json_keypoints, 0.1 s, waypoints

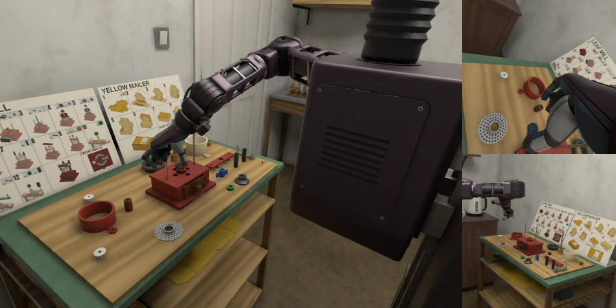R 457 20 196, 0 0 -100, 73 68 0, 27, tips 13 12 90, 13 66 91, 5 36 62, -8 34 55, -18 33 50. Base. Camera -18 387 523, 55 -72 -43, -78 -62 5
{"arm": {"points": [456.5, 20.3, 315.6, 439.5, 4.4, 195.5, 473.8, 36.3, 195.6], "thumb": [13.2, 12.0, 90.4], "index": [13.1, 66.4, 91.5], "middle": [5.2, 36.5, 62.2], "ring": [-8.4, 34.2, 55.3], "little": [-17.8, 32.7, 50.0]}, "base": [0.0, 0.0, 0.000]}

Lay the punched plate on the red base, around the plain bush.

{"arm": {"points": [450.2, 28.1, 215.6, 433.6, 11.9, 95.5, 467.3, 44.5, 95.6], "thumb": [13.1, 11.3, 90.6], "index": [13.6, 66.2, 90.9], "middle": [5.2, 36.7, 63.0], "ring": [-8.4, 34.2, 55.9], "little": [-17.7, 33.4, 49.8]}, "base": [0.2, -0.2, 0.000]}
